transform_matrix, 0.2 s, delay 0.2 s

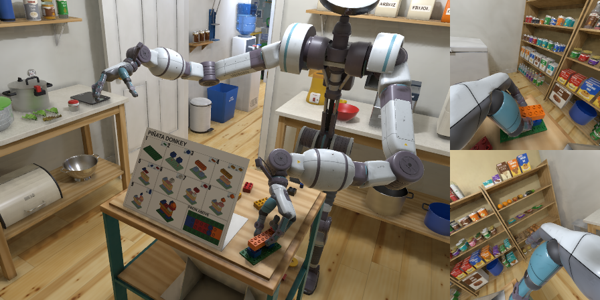R 680 -692 1201, 52 62 -59, 76 -64 0, 119, tips 21 -14 152, 30 130 154, 6 130 155. L 807 48 929, 61 -22 -76, -33 -94 1, 13, tips 22 -35 153, 23 -81 155, 9 -56 79. Base. Camera 1573 312 1628, -78 -43 -45, -51 86 6
right matrix: 0.377 0.765 0.522 0.680 0.451 -0.644 0.618 -0.692 0.809 0.003 -0.588 1.201; gripper: 0.119; thumb: 0.021 -0.014 0.152; index: 0.030 0.130 0.154; middle: 0.006 0.130 0.155
left matrix: 0.716 -0.332 0.614 0.807 -0.248 -0.943 -0.221 0.048 0.652 0.006 -0.758 0.929; gripper: 0.013; thumb: 0.022 -0.035 0.153; index: 0.023 -0.081 0.155; middle: 0.009 -0.056 0.079
base: 0.000 0.000 0.000

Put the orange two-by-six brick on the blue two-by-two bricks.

right matrix: 0.376 0.765 0.522 0.680 0.451 -0.644 0.618 -0.692 0.809 0.003 -0.587 1.201
left matrix: 0.714 -0.324 0.620 0.806 -0.250 -0.946 -0.206 0.046 0.654 -0.008 -0.757 0.927; gripper: 0.000; thumb: 0.025 -0.056 0.147; index: 0.026 -0.060 0.148
